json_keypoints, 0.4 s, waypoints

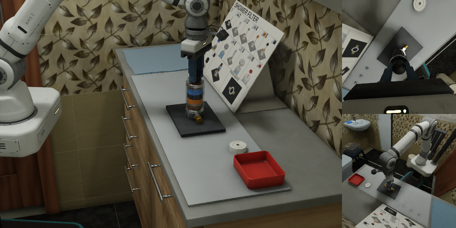R 661 -1 1022, 0 0 -100, -43 -90 0, 34. Base. Camera 705 -1374 1604, -8 88 -46, 100 9 0
{"arm": {"points": [660.3, -1.1, 1142.4, 672.1, 23.1, 1022.3, 649.0, -25.8, 1022.4]}, "base": [0.0, 0.0, 0.000]}

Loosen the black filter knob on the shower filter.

{"arm": {"points": [660.8, -0.5, 1142.1, 653.2, 20.0, 1022.1, 669.1, -21.0, 1022.1]}, "base": [0.1, 0.0, 0.000]}
